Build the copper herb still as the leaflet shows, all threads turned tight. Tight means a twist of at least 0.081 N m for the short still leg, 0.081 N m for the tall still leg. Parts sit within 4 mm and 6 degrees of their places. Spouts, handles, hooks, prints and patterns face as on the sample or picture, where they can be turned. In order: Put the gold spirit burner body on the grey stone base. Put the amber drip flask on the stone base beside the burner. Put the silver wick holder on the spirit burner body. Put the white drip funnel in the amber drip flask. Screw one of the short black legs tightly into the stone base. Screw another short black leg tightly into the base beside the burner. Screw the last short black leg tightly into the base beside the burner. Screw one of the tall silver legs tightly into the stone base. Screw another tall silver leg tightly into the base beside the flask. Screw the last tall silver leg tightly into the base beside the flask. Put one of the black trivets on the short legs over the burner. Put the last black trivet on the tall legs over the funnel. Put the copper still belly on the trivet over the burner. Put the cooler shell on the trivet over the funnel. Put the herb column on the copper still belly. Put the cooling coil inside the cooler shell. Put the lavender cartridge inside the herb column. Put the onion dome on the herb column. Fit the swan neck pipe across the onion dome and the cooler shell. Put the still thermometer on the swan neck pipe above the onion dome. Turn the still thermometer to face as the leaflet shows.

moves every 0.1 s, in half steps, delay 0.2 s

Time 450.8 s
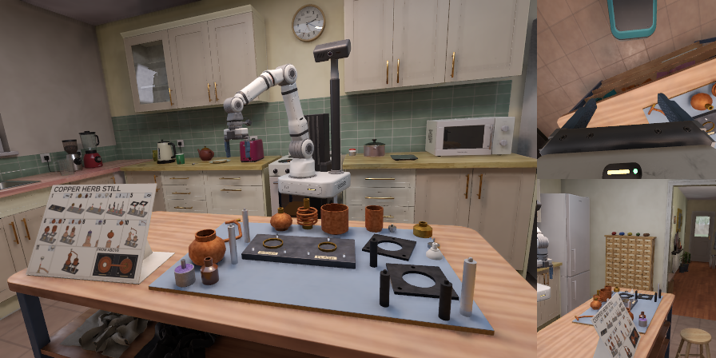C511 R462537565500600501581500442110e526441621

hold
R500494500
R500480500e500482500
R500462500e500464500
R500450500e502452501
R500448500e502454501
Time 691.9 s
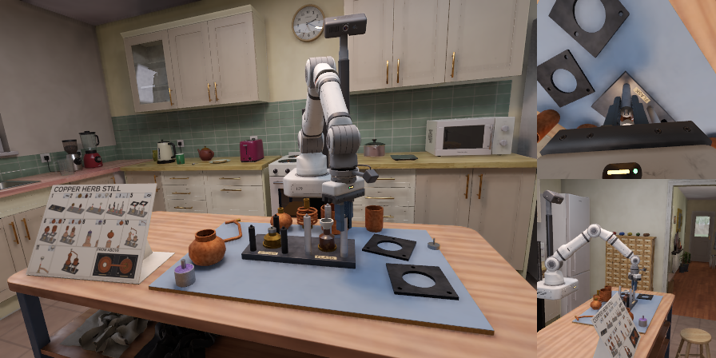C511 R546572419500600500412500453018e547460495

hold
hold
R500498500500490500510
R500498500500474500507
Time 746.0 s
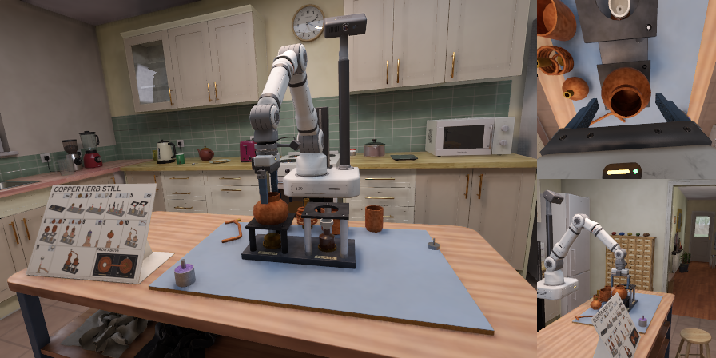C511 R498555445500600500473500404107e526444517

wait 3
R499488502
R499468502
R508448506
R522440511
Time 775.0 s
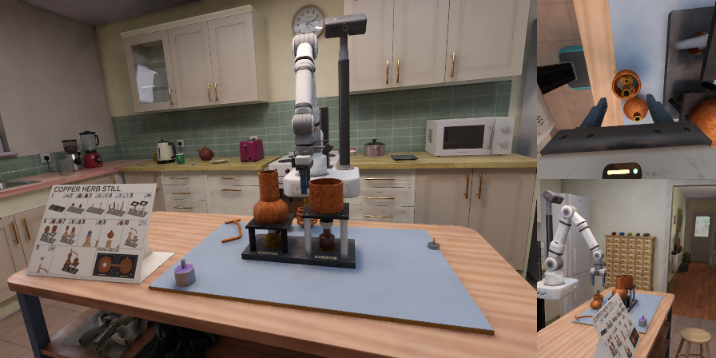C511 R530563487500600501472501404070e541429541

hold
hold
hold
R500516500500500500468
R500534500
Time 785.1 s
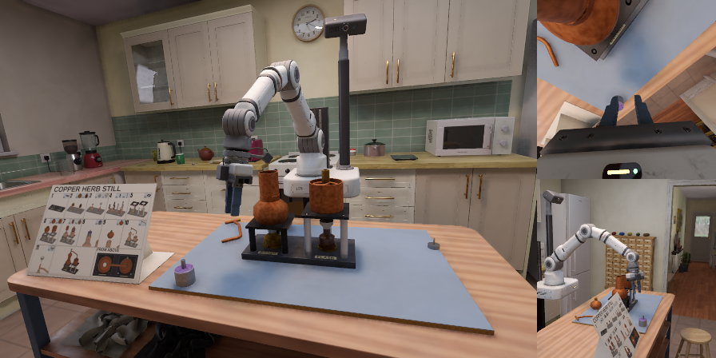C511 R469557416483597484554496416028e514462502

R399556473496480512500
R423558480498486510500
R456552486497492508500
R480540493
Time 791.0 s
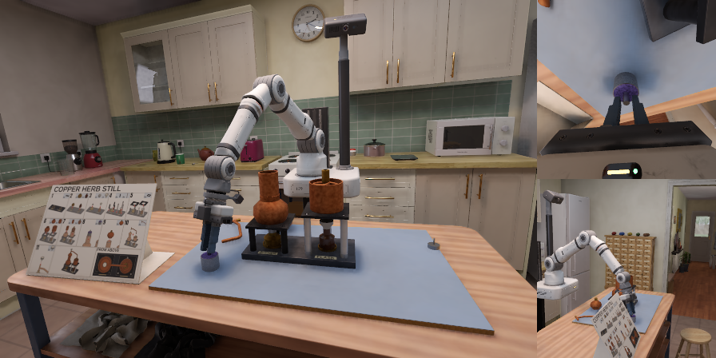C511 R452584423480594473581500441019e502471501

R504470505
R504472505
R502484501
hold
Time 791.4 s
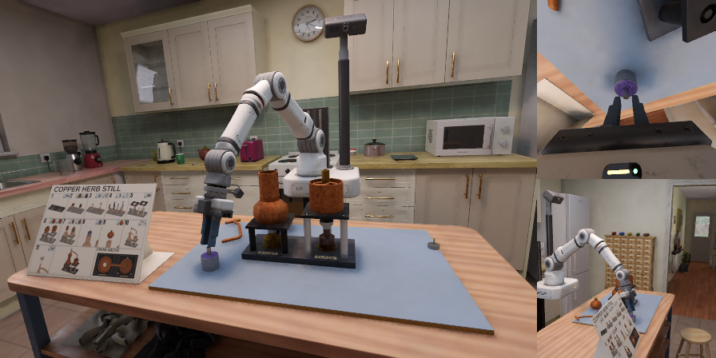C511 R453579424480594473581500441019e503468503

R500498500
hold
R500498500502500501509
R500498500509500494500
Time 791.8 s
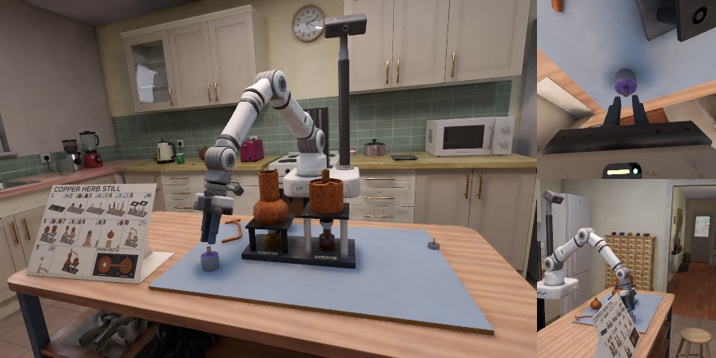C511 R453578424480594473581500441019e504467503

R500496500519500487500
R500494500531500478500
R500492500537500472500
R502496501531500478500
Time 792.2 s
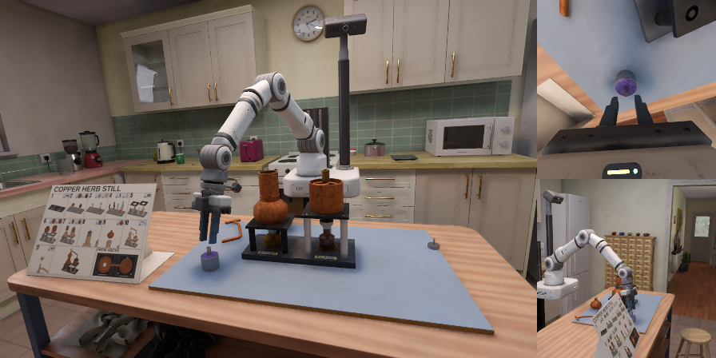C511 R453577424486597482581501441028e503469502

R500504503519500487500
R502504504509500494500
R502502501
hold
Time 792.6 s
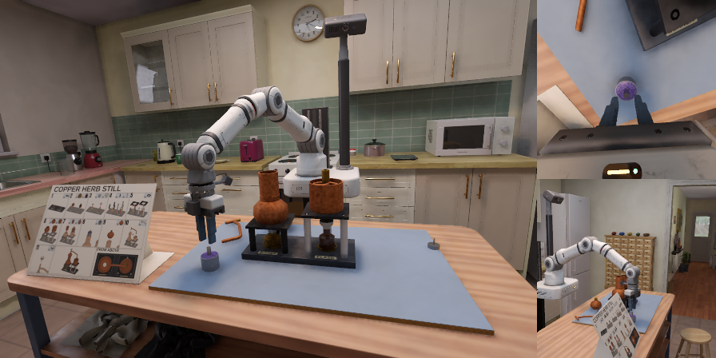C511 R453577424499600500581501441028e499481497

hold
hold
R499514502
R499528502
R500534500
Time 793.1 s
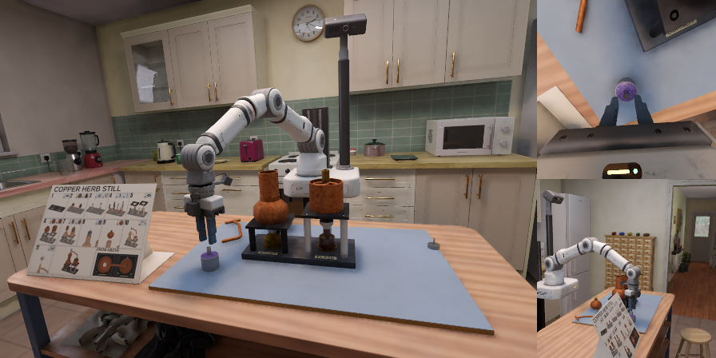C511 R453577424499600501581501441028e499482496

R500526500
R502518501
R502514501
hold
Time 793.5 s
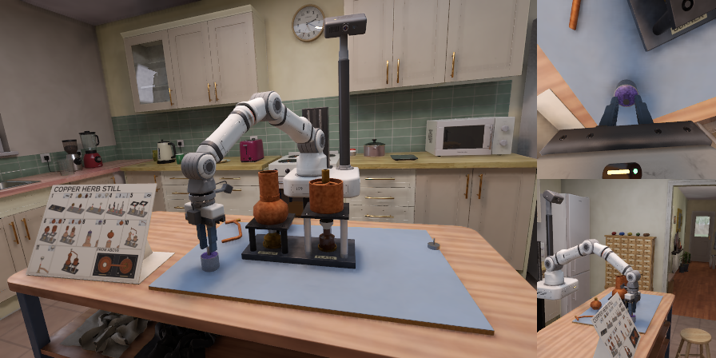C511 R453583424499600501581501441028e498485495

R500502500
hold
hold
R500498500500500500480
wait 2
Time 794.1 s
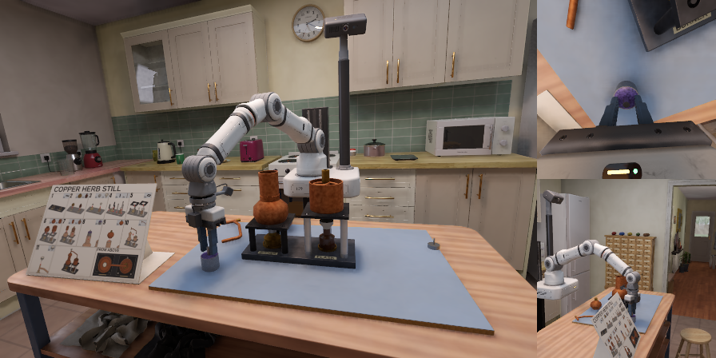C511 R453585424499600501581501441028e498486495

hold
hold
hold
hold
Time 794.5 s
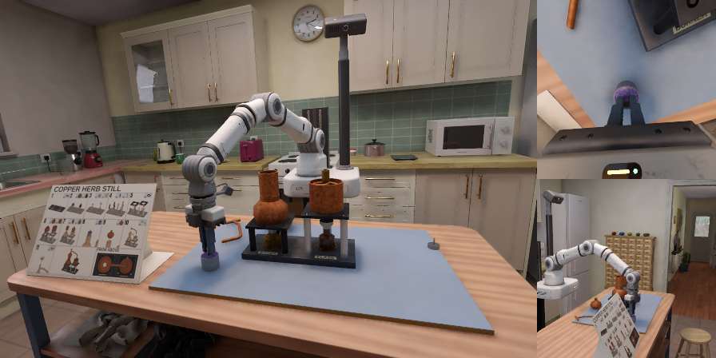C511 R453584424499600501581501441010e498486495

R500500500500500500497
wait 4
R499480502
R502456501
R503424502
R509404504
R516390509
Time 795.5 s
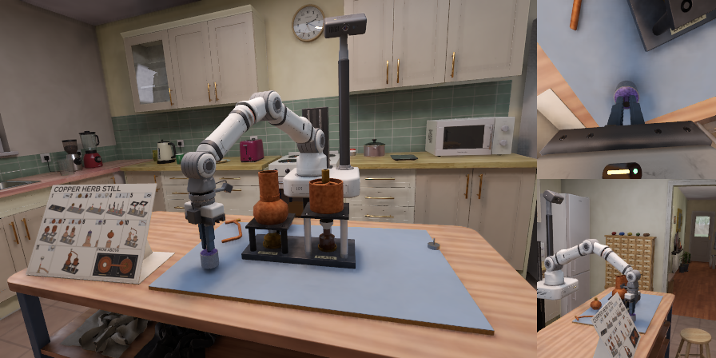C511 R453581424499600501581501441010e498484496

R524388512
R531390515
R539394518
R548400522
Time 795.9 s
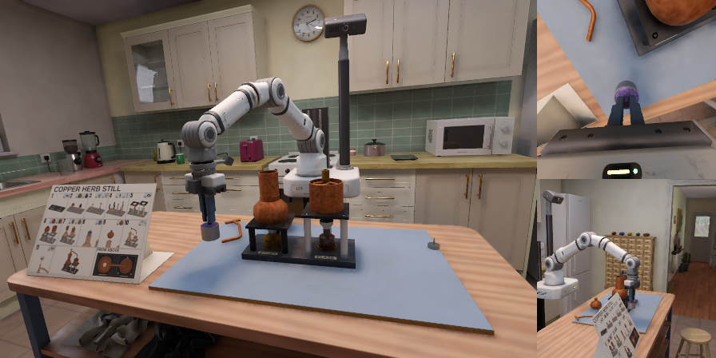C511 R456560426499600501581501441010e502472501

R553406525
R560410530
R567414533
R577420537
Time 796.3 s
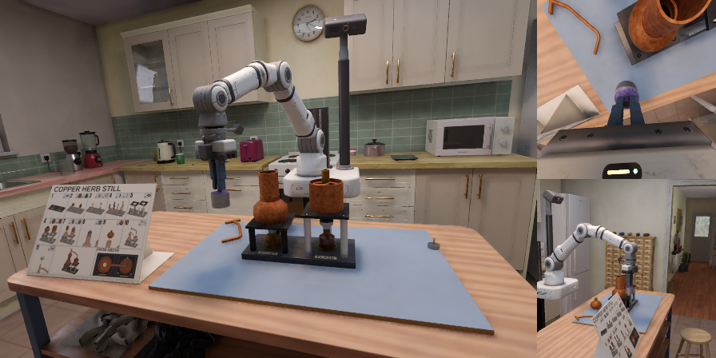C511 R465539430499600501581501441010e510458508

R584424540
R591430545
R591438545
R577468537
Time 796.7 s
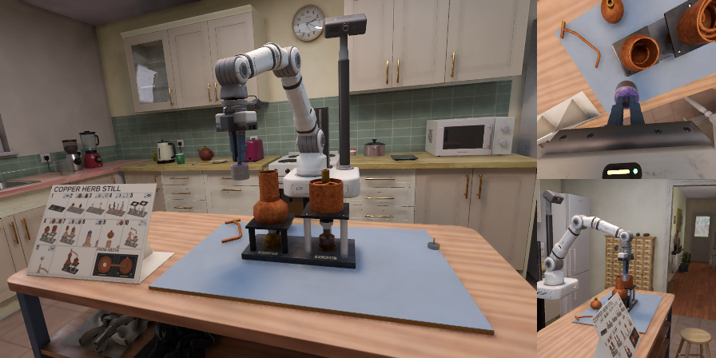C511 R480523437499600500581501441010e521444519

R555502526
R528526512
R511532505
R502524501
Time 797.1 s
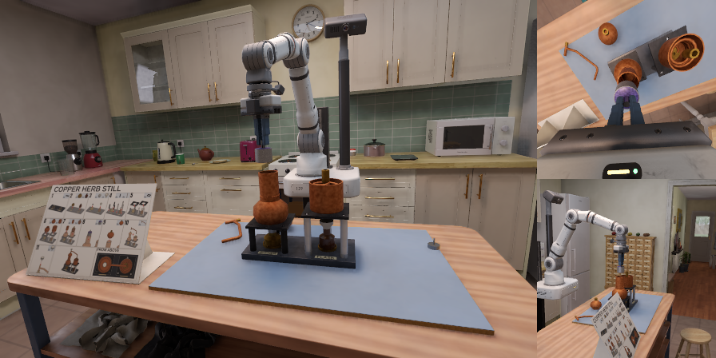C511 R496515445499600500581501441010e530436529

R500514500
hold
hold
hold
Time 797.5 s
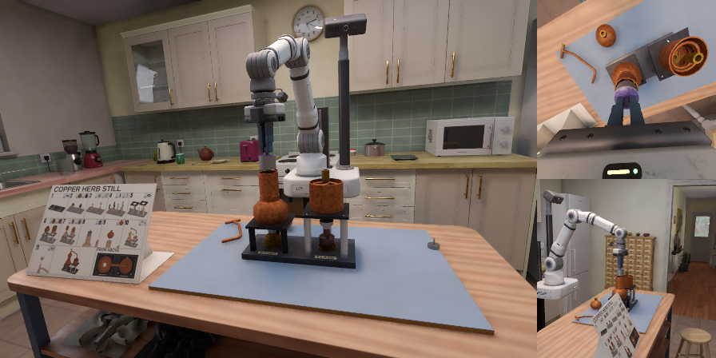C511 R498520446499600501581501441010e530436528

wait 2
R499502502496498502500
R499506502493498503500
R499506502493500503500
R500508500
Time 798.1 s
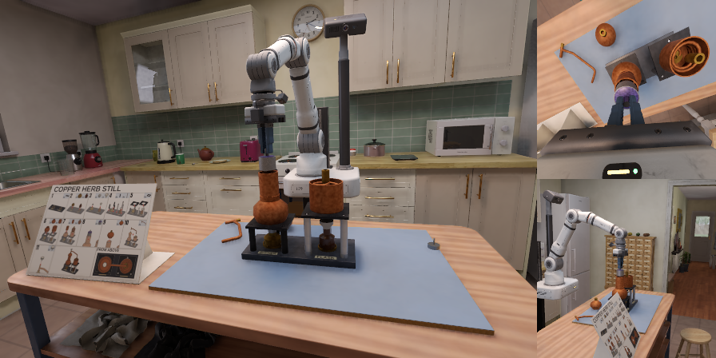C511 R498521446499600500581501441010e530436529

R500508500
R500508500
R500506500
R500508500
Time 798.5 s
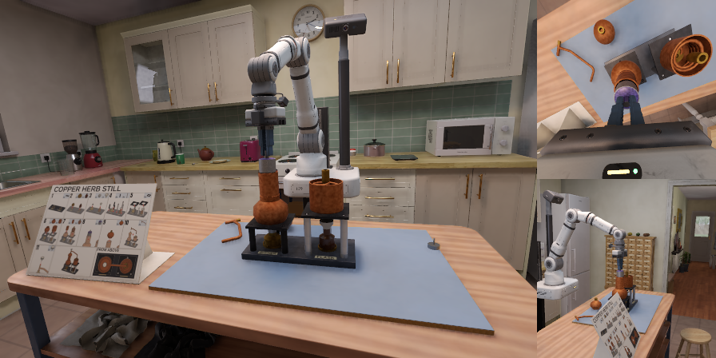C511 R497523446498600497581500441010e531435530

hold
hold
hold
R500516500
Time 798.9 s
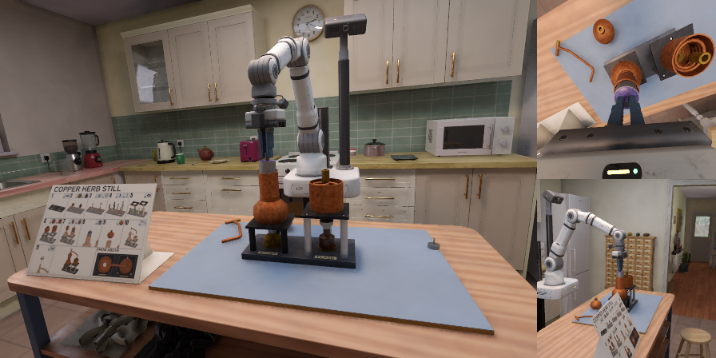C511 R497524446498600497581500441010e531435529

R500534500
R500548500
R500550500
R500546503
R499538502
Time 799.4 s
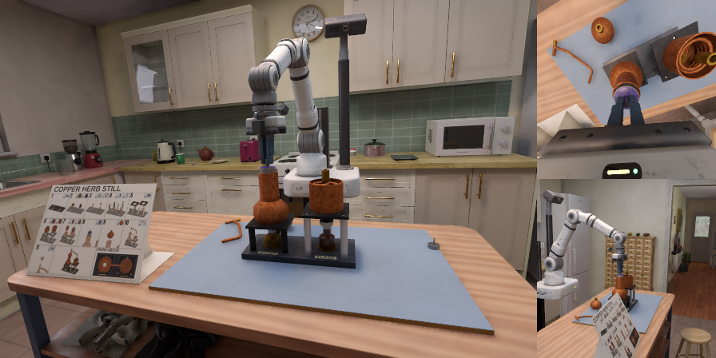C511 R497530446498600497581500442010e530436527

R500528500
R500520500
R500510500
hold
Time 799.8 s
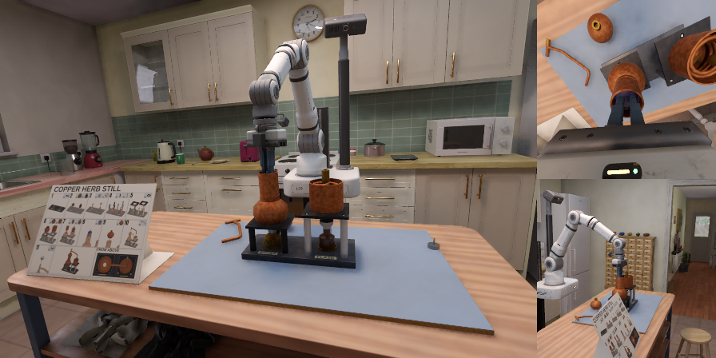C511 R497538446498600497581500442010e529438525

hold
R500504500500500500509
hold
hold
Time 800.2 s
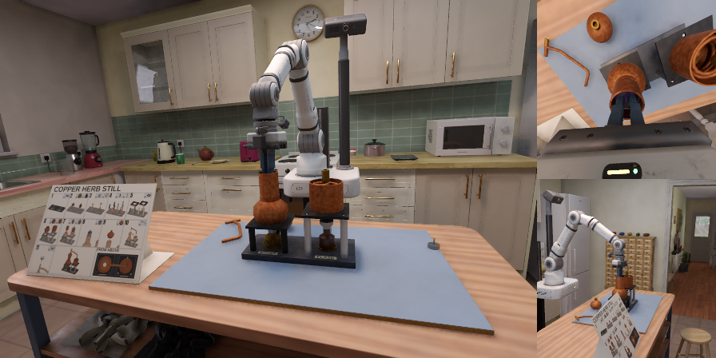C511 R497539446498600497581500442010e529438524

R500500500
hold
hold
R500490500
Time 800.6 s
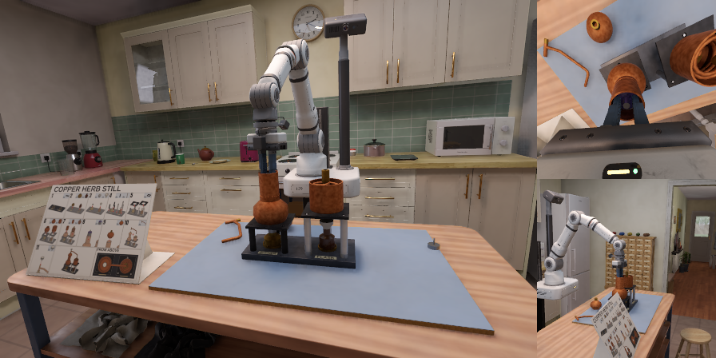C511 R497540446498600497581500442019e529438524

R500476500
R500464500
R502464501
R500472500
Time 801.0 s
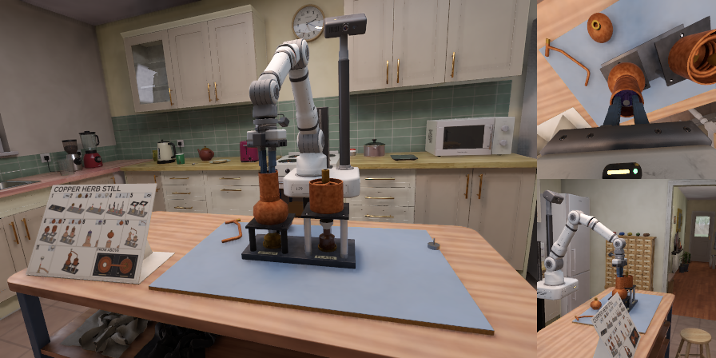C511 R497537446498600497581500442019e529438525

R500486500
hold
hold
R502494514501500498519
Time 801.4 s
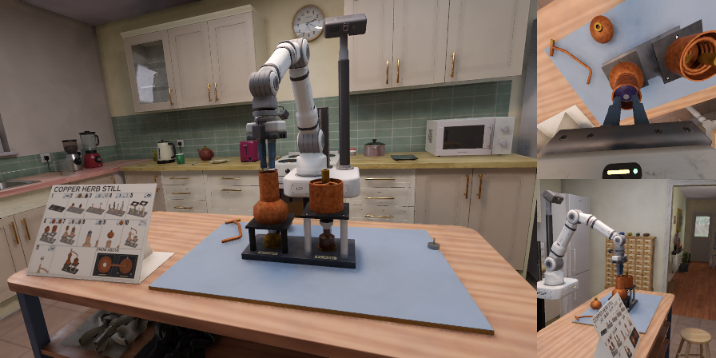C511 R497532446498600497581500442019e530437527

R507490532
R512494562
R518506589503500500500
R521520598
R521530595503500500500
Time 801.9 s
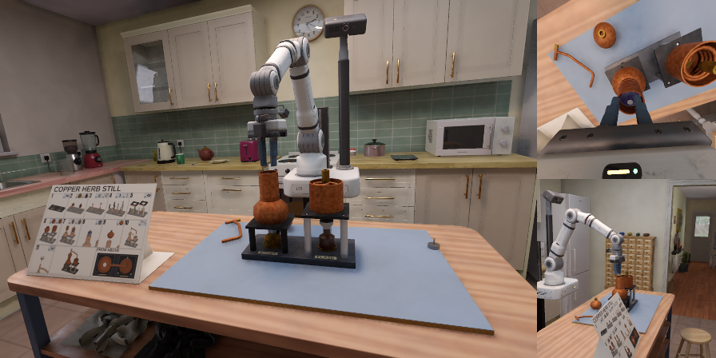C511 R498531450498600497581500442026e531434532

R518542586
R515550579503500500500
R513562568
R511572557501500498500
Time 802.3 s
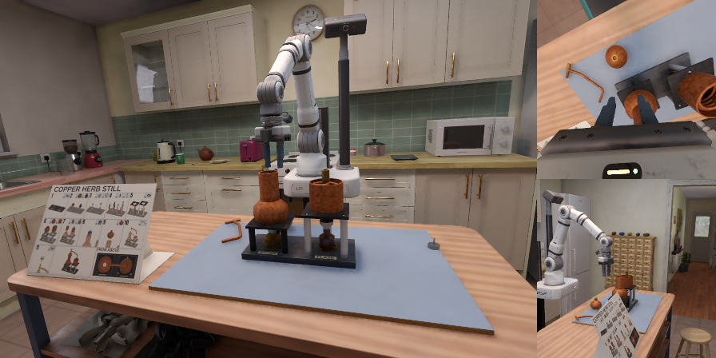C511 R503537471499600499581500442038e535429544

R509582546
R506590536503500500500
R506594526
R504592515
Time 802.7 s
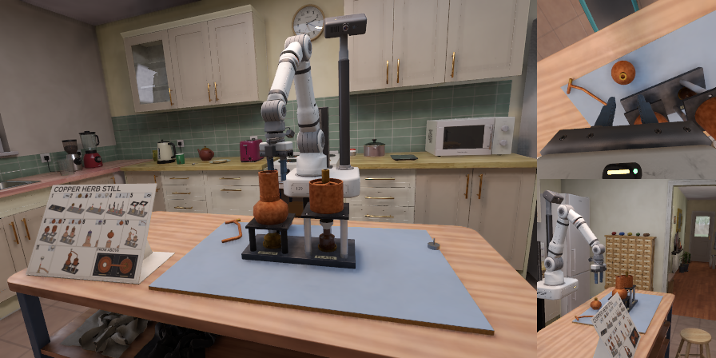C511 R505551484500600499581500442038e534429544

R501574508
R500550503
R502524501
hold
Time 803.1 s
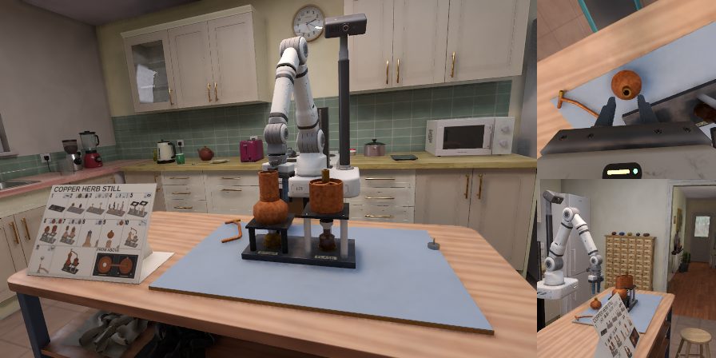C511 R506570488500600501581501442038e529434534

hold
hold
hold
R500514500
R499528502
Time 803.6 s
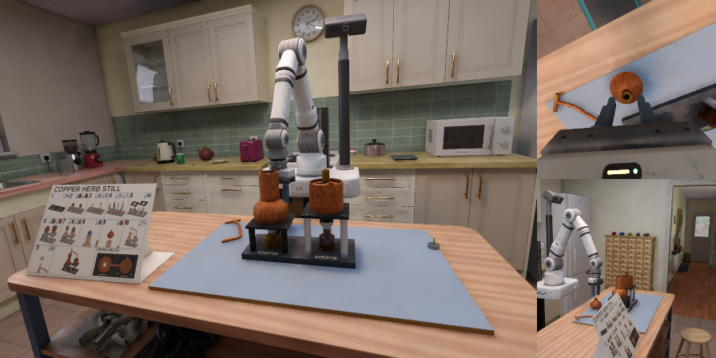C511 R506573488500600501581501442038e527435531

R497532500
R498526499
R500520500
R502514501
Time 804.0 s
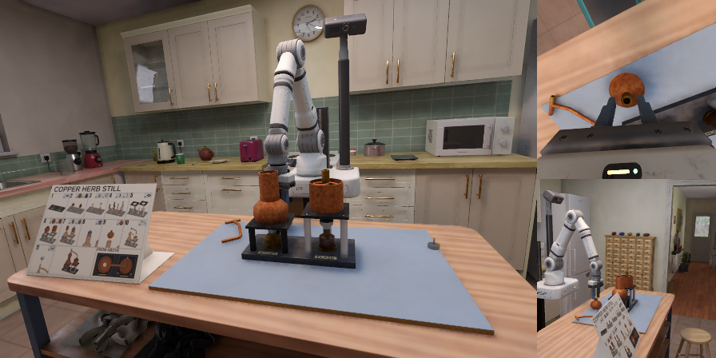C511 R506578488500600501581501442038e526437528

hold
hold
hold
R500500500500500500475
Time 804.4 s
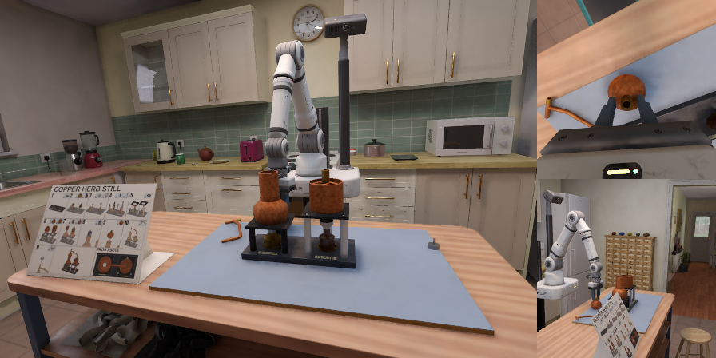C511 R506580488500600501581501442038e524439525

hold
hold
hold
hold
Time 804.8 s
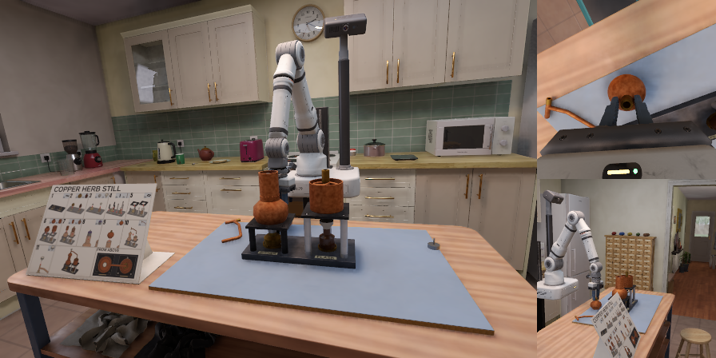C511 R506580488500600501581501442023e524439525

hold
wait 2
R500478500500500500490
R500454500
R498420499
